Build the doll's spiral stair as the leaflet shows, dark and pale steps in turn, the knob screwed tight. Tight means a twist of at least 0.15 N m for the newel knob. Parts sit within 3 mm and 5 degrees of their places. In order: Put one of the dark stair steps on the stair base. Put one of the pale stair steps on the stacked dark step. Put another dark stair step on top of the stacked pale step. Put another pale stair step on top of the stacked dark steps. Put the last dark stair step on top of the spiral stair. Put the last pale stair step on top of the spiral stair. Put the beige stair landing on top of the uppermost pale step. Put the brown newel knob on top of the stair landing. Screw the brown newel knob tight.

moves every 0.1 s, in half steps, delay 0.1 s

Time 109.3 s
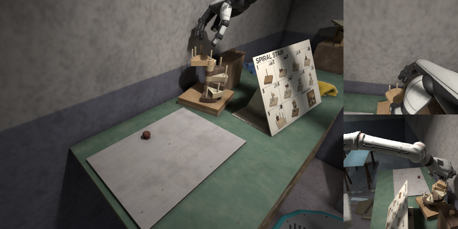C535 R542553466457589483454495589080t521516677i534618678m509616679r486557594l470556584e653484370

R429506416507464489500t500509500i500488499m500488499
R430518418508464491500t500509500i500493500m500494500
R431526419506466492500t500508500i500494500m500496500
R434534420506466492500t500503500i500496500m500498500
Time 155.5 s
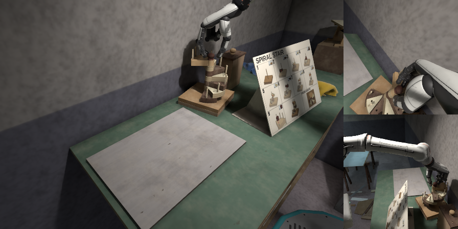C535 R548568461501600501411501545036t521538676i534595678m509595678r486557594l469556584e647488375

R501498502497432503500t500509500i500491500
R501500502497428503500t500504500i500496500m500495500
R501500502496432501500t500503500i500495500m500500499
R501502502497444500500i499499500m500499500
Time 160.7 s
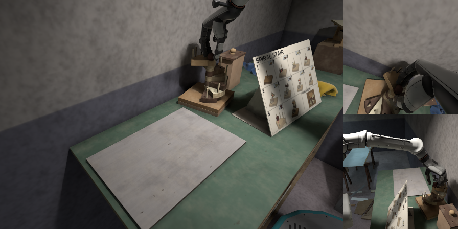C535 R547568461502600500452501587036t521538676i534595678m509595678r486557594l470556585e643487368

R503496500498448504500
R504496502500450503500
R504498502500448503500
R503498500498446504500
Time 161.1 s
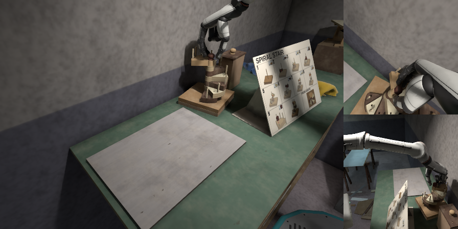C535 R547568461502600500425501566036t521538676i534595678m509595678r486557594l470556585e647486370

R501496502498444504500
R501496502497444503500
R501498502497440503500t500503500i500496500m500496500
R501498502497432503500t500509500i500495500m500490500
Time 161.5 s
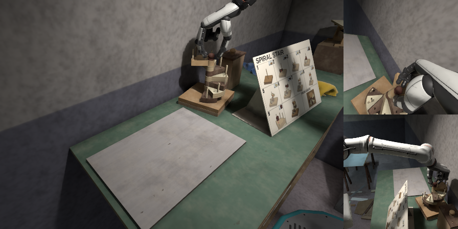C535 R547568461501600501405501530036t521538676i534595678m509595678r486557594l470556585e647490377

R501498502497428503500i500495500m500495500
R501500502496432501500t500503500i500495500m500499500
R501502502497444500500i500499500m500498499
R500502500497468500500t501514496i499493498m500491497r500500497l500500498
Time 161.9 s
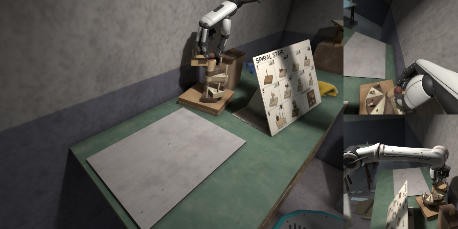C535 R547568462500600501402500480023t522545676i534589678m509590678r486557594l470556585e641502390

R500502497497496500500t503529490i497487495m499485494r500500496l500500496
R502500496497528500500t503534487i497484494m499484493r500500496l501500496
R502500496500550500500t503531488i498486495m499485494r500500496l501501496
R503502495500564500500t503530489i498485495r500500496l501501496
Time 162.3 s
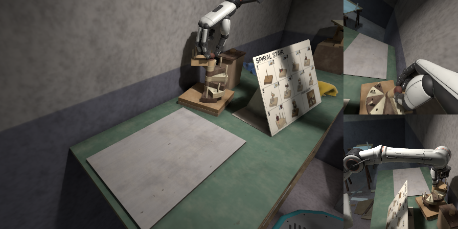C535 R547568462500600500402500480018t521547675i533587677m508586677r486557590l470556581e640505392

R503502495501570502500t503528490i498486495r500501496
R503502495503570500500t503527491m500486494r500501496l500501497
R503502495503566500500t503524492i498488496m500487495r500501496l500501497
R502502493503560500500t503522493i498489497m500487495r499501496l500501497
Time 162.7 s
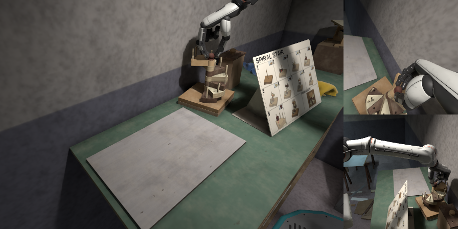C535 R547568462500600499403500524018t521548675i534587677m508587677r486557585l470557577e646492380

R502502493502554499500t503520493i498490497m500488495r499501497l500501497
R503504495502552499500t503519494m500488495r499502498
R500504494502550499500t503518495i498490497r500502498l500501498
R500502494503552497500t502517495m500489496
